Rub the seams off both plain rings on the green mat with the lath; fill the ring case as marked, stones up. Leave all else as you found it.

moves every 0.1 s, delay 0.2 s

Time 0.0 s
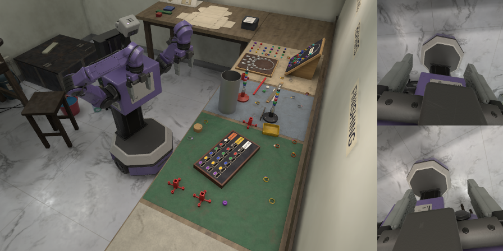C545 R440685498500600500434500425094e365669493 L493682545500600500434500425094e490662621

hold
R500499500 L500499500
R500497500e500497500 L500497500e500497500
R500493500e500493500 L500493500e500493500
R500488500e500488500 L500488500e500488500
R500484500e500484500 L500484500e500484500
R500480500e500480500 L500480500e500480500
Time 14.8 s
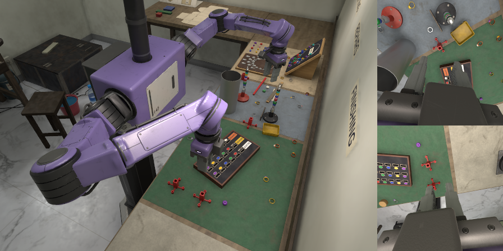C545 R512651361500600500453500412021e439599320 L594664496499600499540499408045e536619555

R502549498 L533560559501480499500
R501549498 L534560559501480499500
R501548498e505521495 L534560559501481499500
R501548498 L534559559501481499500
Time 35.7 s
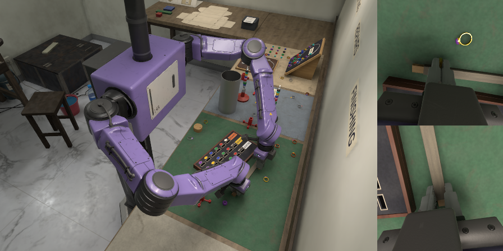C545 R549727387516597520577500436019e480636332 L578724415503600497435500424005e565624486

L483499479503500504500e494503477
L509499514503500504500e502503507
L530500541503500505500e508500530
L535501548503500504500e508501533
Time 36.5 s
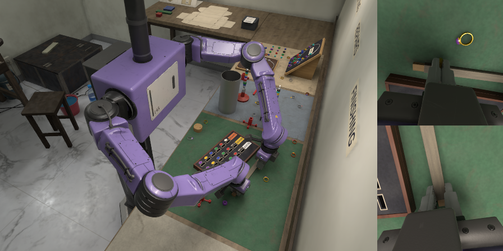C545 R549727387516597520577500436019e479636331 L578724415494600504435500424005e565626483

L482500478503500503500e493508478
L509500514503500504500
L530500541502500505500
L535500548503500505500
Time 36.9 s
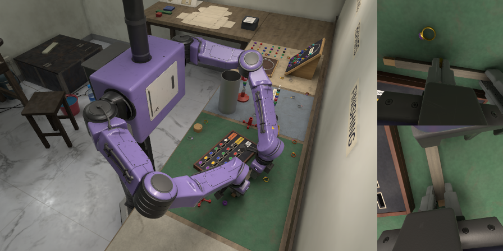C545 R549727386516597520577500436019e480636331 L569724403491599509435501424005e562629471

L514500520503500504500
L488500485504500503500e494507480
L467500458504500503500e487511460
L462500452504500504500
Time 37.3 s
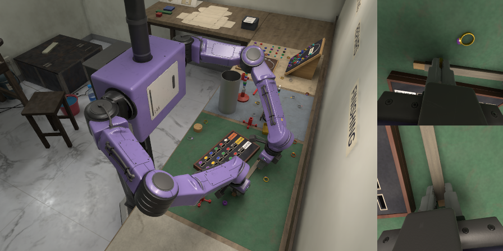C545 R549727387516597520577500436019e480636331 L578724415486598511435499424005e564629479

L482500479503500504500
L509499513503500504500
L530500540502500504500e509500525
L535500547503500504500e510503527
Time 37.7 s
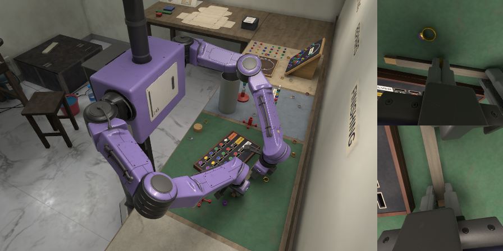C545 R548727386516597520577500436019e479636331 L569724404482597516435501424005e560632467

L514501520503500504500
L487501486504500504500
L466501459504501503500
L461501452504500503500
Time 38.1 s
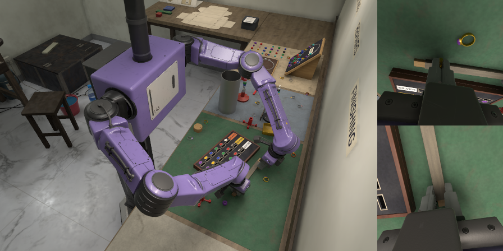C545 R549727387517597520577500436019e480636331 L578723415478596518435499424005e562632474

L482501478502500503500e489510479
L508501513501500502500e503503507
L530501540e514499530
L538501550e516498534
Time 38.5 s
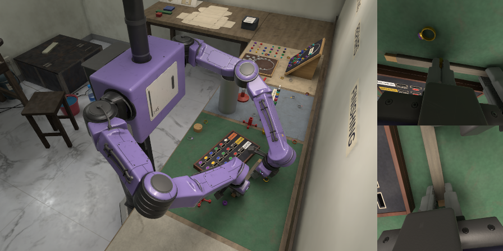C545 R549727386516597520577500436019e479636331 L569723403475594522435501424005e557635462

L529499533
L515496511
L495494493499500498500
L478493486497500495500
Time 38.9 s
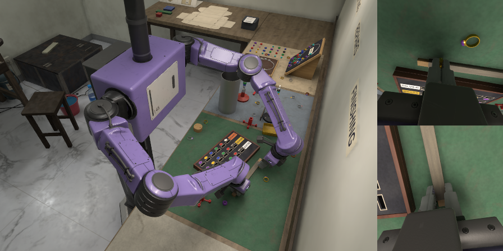C545 R549727387516597520577500436019e480636331 L580723417474594522435499424005e561634472

L463494485494500493500
L455497486493500492500
L454501485492500492500e503486508
L459505484492500491500
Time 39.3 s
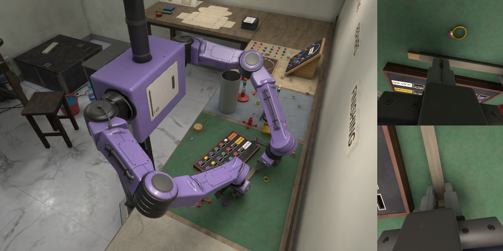C545 R549727386517597519576500435019e480636331 L573722413479596519435501424005e562630473

L471508485493500492500
L482509487494500493500
L493507490495500496500
L500504492
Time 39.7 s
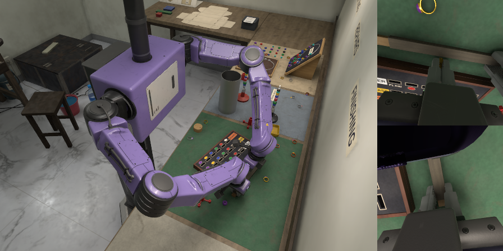C545 R549727386517597519576500435019e480636331 L560723408489599510435501424005e563626474

hold
hold
hold
hold
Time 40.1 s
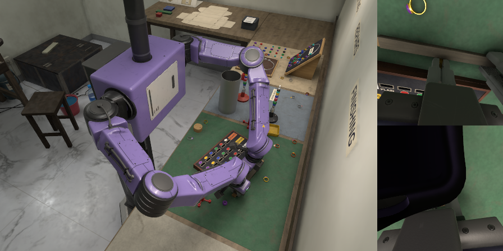C545 R549727386517597519575500434019e480636331 L560725406491599507435500424005e562626473

L516501515
L532501532e509498530
L546501547500500499500e511498541
L545501547e508500539
L520501520e503499515
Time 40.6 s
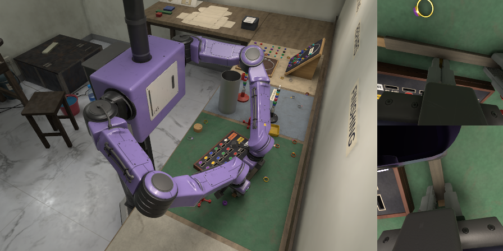C545 R549727386517597519575500434019e480636331 L563725409491599507435499424005e563626477

L490500488e497502488
L467500463e493500466
L460500455500500499500e491503463
L483500480498500498500
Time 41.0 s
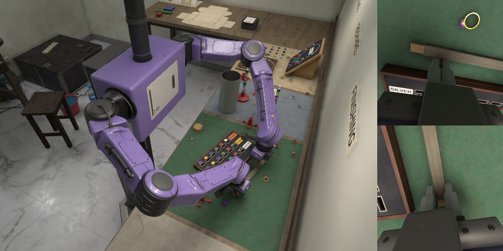C545 R549727386517597519575500433019e479636331 L571725418492599507435500424005e565626484

L512500513497500497500
L536500538496500497500
L542499544496500496500e508494543
L519499519497500496500e504498524
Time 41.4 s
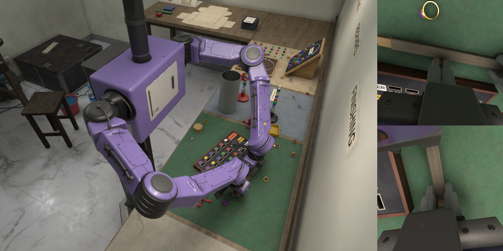C545 R549727385517597519575500434019e480636331 L564725409494600506435501424005e564626478

L489499487497500496500
L466499462497500496500
L460499456497500496500
L484499481497500496500e497496487
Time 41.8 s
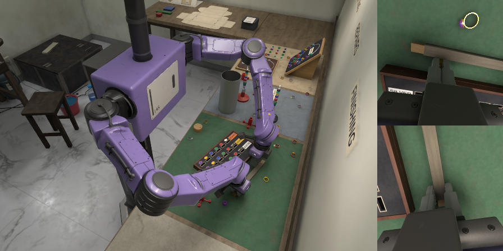C545 R550727386517597519575500434019e480636331 L571725418497600502435500424005e566624486

L513499513496500496500e503496518
L537499539496500496500e508498543
Re499501500 L542499545496500496500
L519499520497500496500
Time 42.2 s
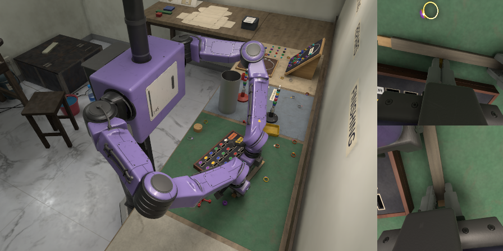C545 R549727385517597519575500434019e480636331 L564725409502600499435501424005e564623480

L489500488497500496500
L466500462497500496500
L461500456497500496500e494500462
L484500481497500496500
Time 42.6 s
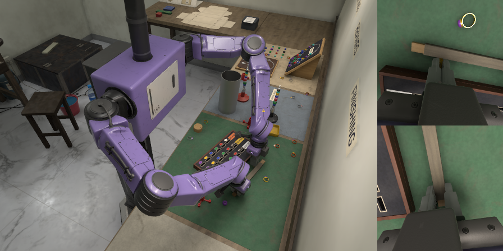C545 R549727386517597519575500434019e479636331 L571724418505600495435500424005e566622490

L513500514496500496500
L537500539496500496500e506497543
L542501545496499496500
L519501520497499496500
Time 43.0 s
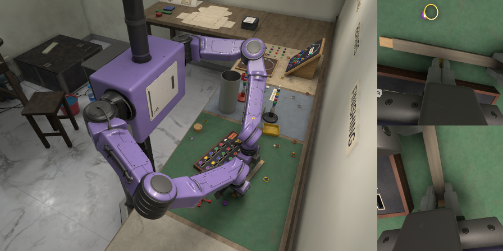C545 R549727385517597519575500434019e479636331 L564724409510599492435500424005e565621483

L490501488497500496500
L467501462498500496500e496501464
L461501456497500496500e495504461
L484500481497500496500
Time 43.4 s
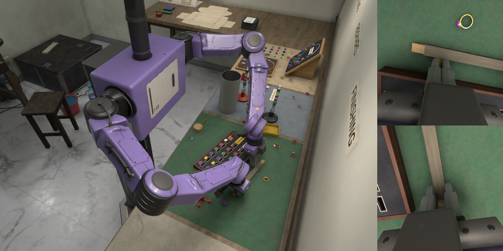C545 R549727386517597519575500434019e479636331 L571724418514598487435500424005e566620492

L513499514496500496500
L536499539496500497500e504496542
L542500545497500496500e503499548
L519500519497500496500e502503525
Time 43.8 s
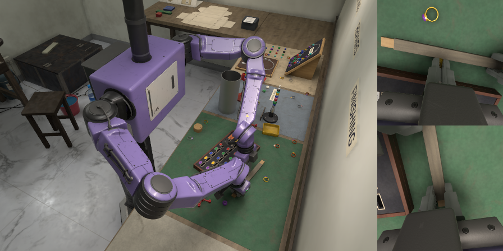C545 R549727385517597519575500434019e479636331 L564724409518597485435500424005e565620485

L490501487497500496500
L467500462497500496500
L461501456497500496500
L484500481
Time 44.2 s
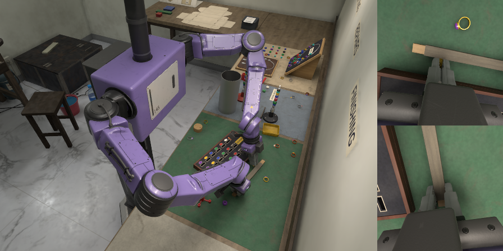C545 R549727386517597519575500434019e479636331 L571724418522596481435500424005e566620494

L513501514498500498500e501500515
L536501539e503497542
L542501546e502498547
L520499520e501499522
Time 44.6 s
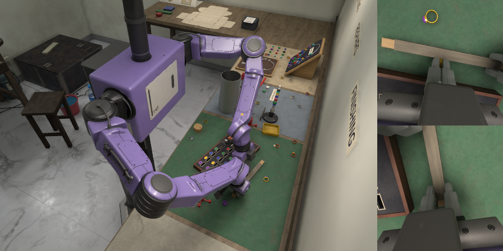C545 R549727386517597519575500434019e479636331 L564724409525594478435500424005e565621486

L492498487
L472498458
L466499446
L474501459
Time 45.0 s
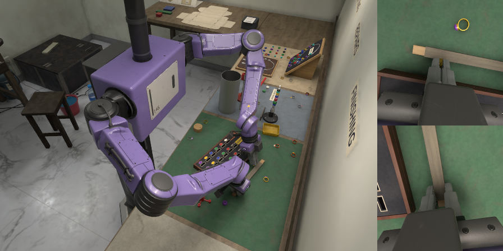C545 R549727386517597519575500434019e479636331 L572723418526594478435500424005e566620495

L485502477
Le499505494
hold
hold
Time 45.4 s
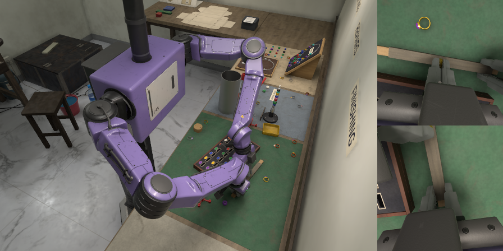C545 R549727386517597520576500435019e479636331 L563723404526594478435501424005e564621481

hold
L508502509
L522502526
L537502543
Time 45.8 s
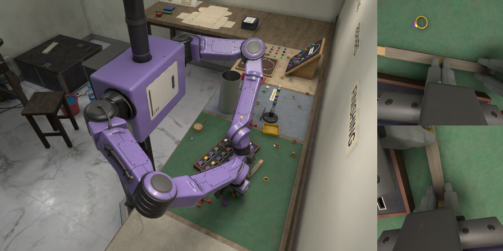C545 R549727386517597519576500435019e479637331 L562723403526594478435500424005e564621481

L544502553502500501500
L531501537504500503500
L503501504505500505500
L478501471507500507500
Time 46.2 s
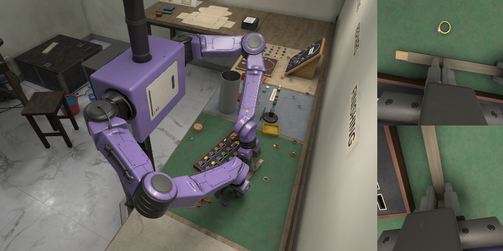C545 R549727386517597520576500435019e479637331 L571723413526594478435500424005e566619491

L462502452508500508500
L471503463508500509500
L497502496507500509500
L523502528506500509500
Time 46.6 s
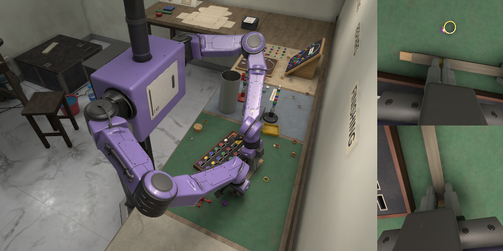C545 R549727386517597519576500435019e479637331 L569723410519597484435500424006e565618485

L540502547506500509500
L531502536507500509500
L504502504508500509500
L478502472508500508500
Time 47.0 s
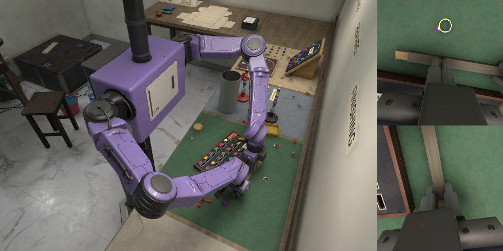C545 R549727386517597520576500435019e479637331 L571723413509599492435500424005e565619485

L461502452508500508500
L470502463508500508500
L497501496507500509500
L524501527506500509500
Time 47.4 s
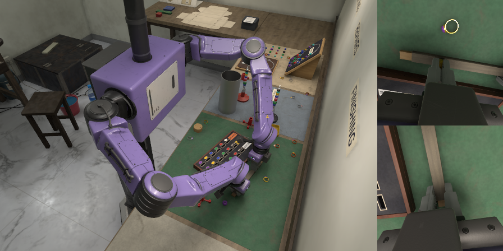C545 R549727386517597520576500435019e479637331 L569723410499600501435501424006e564620478

L541501547506499509500
L531501535507500509500
L503501503508500508500
L477501470509500508500
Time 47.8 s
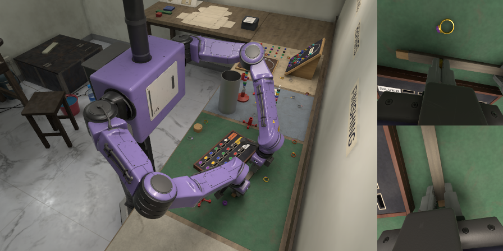C545 R549727386517597520576500435019e479637331 L572723413489599509435500424005e563623476

L461501451508500508500
L470500464506500507500
L497500496504500506500
L524500529
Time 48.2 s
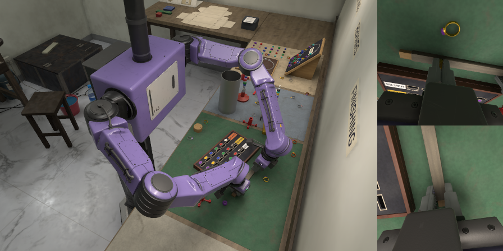C545 R549727386517597520576500435019e479637331 L570723409479596519435501424005e560627467

L540500547
L537501544
L523501528
hold
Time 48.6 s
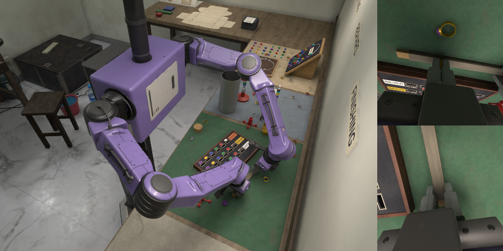C545 R549727386517597519576500435019e479637331 L573723413474594522435500424005e560628467

hold
hold
hold
R500500500500500500524 L500497501
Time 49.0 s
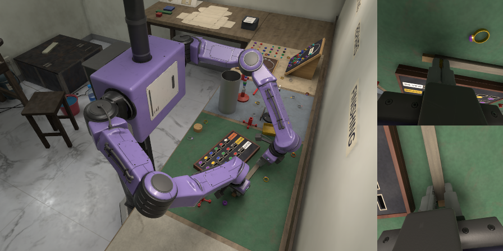C545 R549727386517597520576500435019e479637331 L578723419474594522435500424005e562628472

R500499500 L500493500
R500495500 L500482500e502490505
R499488500e500497499 L499473499500499501500e503485510
R499476500e496487495 L495466498497494502500
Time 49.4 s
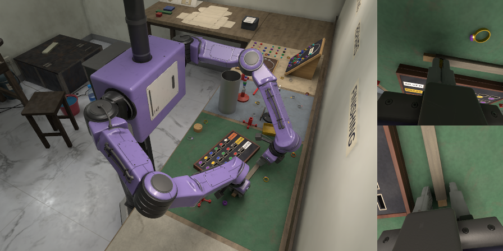C545 R549727386517597520576500435043e479637331 L579723420474594522435500424005e562627472

R499466500501500499500 L490464496494488503500
R498456501506499497500 L483462491490478507500
R496451503512498493500 L476460487486469511500
R492445504522496488500e452497472 L470457484483461516500e506484553
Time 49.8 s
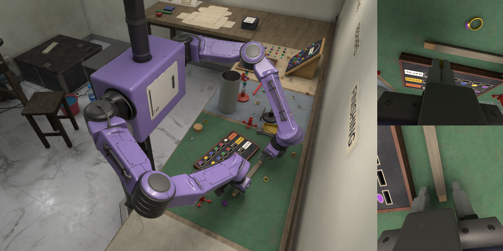C545 R549721386517597520576500435043e478633330 L577713419472594518439497421005e563621477

R488438505530494482500e436508469 L467454483482457520500e504489560
R485431505536492478500e426516472 L466451482482456525500e501496561
R483426505539492475500e424520479 L466450482483457529500e497500560
R483423503540493473500e429523488 L467448482484459532500e495508555
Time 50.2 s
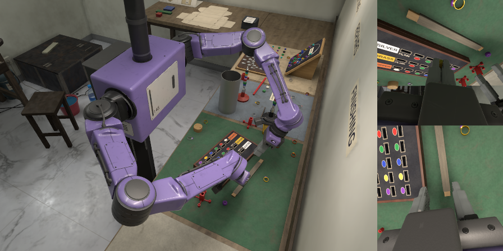C545 R547704388526588540579504438043e465630322 L569700415457589488476476406005e565614492

R483422502541494472500 L468448483485461536500
R483422500540495472500 L469447483486464539500
R483426498538496474500 L470447484486466542500
R486438498532498478500 L471446485486470544500
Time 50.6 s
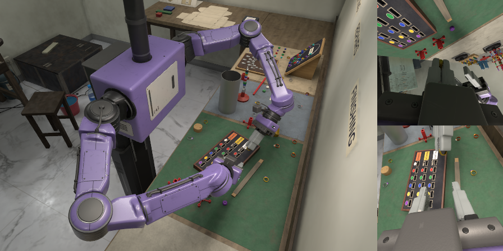C545 R541679390542552575585505448043e441637317 L557683409445567449532461414005e564615511

R490453499525499483500 L472448487486474545500
R497471505516499489500 L476453489486479542500
R503485510 L481460492488484536500
R506494512 L488472494491490526500
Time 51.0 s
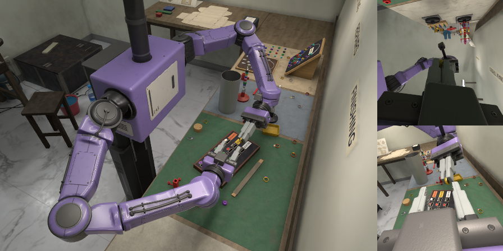C545 R536657389547510588588501452043e430642317 L547665403445529422575476438005e561622524

R506498510 L493483497494494516500
L496492498497497508500
hold
hold
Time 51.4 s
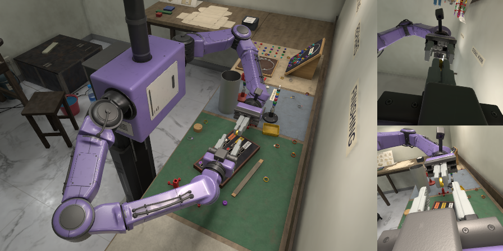C545 R537653393547501588588500453043e432644318 L542654401452503413587498452005e558629529

L500500500500500501500
hold
hold
R501501503500500500478
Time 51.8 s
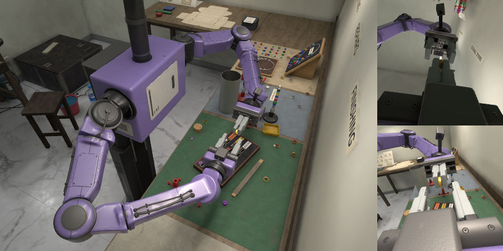C545 R537653393547501588588500453043e432644318 L541654401453500412588500453005e558630530

R502501506
R505501511
R507500515
R509500517e512509502
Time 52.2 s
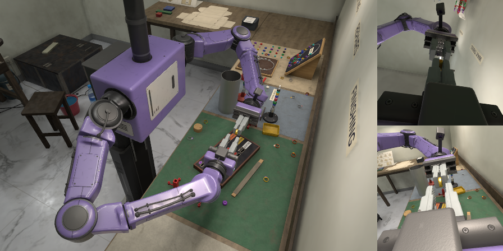C545 R538654394547501588588500453021e433645318 L541654401453500412588500453005e558630529

R508500516
R506500511
R503500506
hold
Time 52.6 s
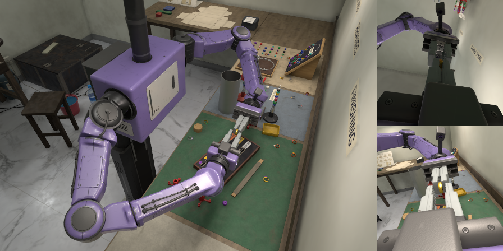C545 R540654400547501588588500453021e437647319 L541654401453500412588500453005e558630529

hold
hold
R500500500500500500479
hold
hold
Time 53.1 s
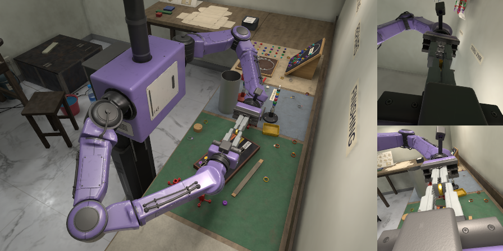C545 R541654400547501588588500453021e438648319 L541654401453500412588500453005e558630530

hold
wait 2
L500500500500500500515
hold
hold
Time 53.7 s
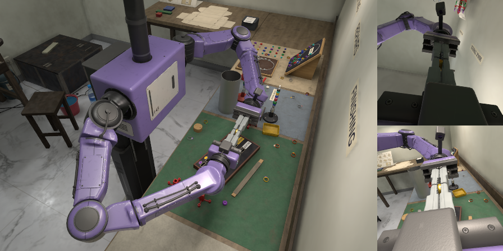C545 R541654400547501588588500453006e438648319 L541654401452500412588500452006e558630529

hold
R498500497 L501500503
R496500492 L504500508
R493501488499501499500 L507501513500500498500
R493502486498501499500 L509502516499500496500
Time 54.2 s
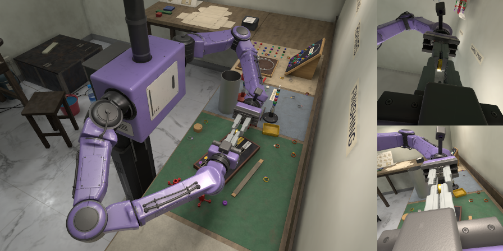C545 R541654400547501588588500453006e438648319 L542654401453500412588500453020e558630530

R496506488493500498500 L510506515499501489500
R503512494488500497500 L511512510497502478500
R509519499481500495500 L512519506496503467500
R513525502475500494500 L514526505495505459500e501497498
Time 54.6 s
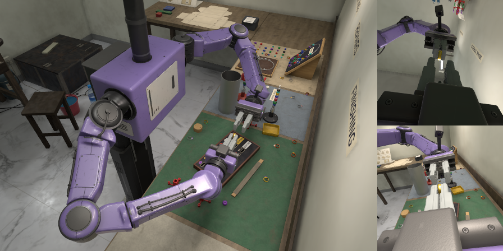C545 R539655396547504588588497453006e435646318 L545655406452503412588493452020e556629533

R515528503472499493500 L515528505495508454500e502497496
R516529504470498493500 L515530505495511451500e503497495
R516529504469496493500 L516530505495513450500
R516529503469495494500 L516530505495515451500
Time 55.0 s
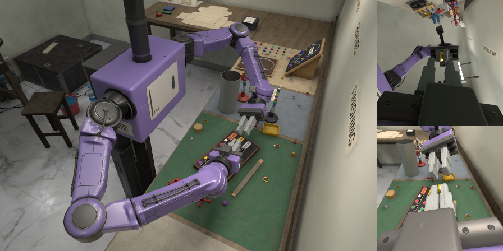C545 R543663397548524585588478457006e439643317 L549663408452520415571452449020e556628533

R515530502469494494500 L516530506495518452525
R515530502470493495500e531485504 L516529506495521453500
R515529501470491496500 L516530506496523454500
R515528501470490496500 L516530506496525455500
